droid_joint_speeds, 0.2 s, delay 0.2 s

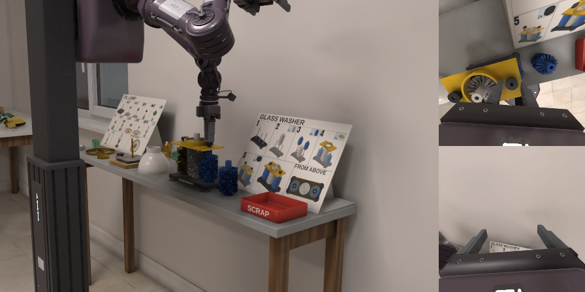R joints -12 66 51 144 -66 -16 -73, 474 -282 1357, 92 23 -32, 26 -96 5, 110. L joints 91 0 -125 82 -55 6 -27, 445 -22 926, 0 0 -100, -35 -94 0, 38. Torso joints 874. Base. Camera -641 -1403 1221, 62 76 -18, 77 -63 1

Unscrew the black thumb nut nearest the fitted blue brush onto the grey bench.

[0.00, 0.01, -0.01, 0.00, 0.01, -0.01, 0.01, 0.00, -0.02, 0.00, 0.03, -0.02, -0.04, -0.02, -2.05, 0.66, 0.000, 0.000, 0.000, 0.00]
